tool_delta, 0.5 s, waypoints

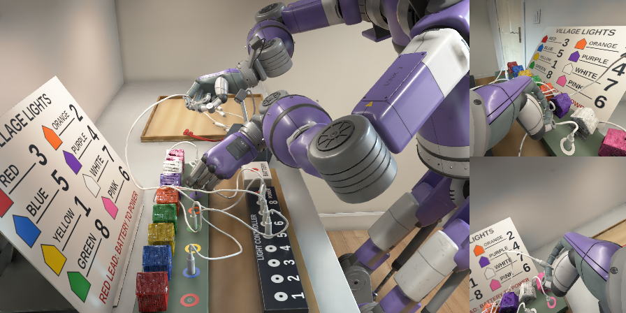R -91 302 933, -44 58 -69, -84 0 54, 0, tips 18 36 105, 19 55 108, 7 45 62, -11 43 55. L -87 397 777, -63 75 18, 39 11 91, 0, tips 20 -35 107, 19 -56 109, 7 -45 62, -10 -43 56. Base. Camera 465, -1 40 92, 100 1 0

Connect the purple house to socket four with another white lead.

R500500500t503518490i505481484m500500500r500499501 L498500503500500500499t501480486i505521484m500500501r500500500 B500500500
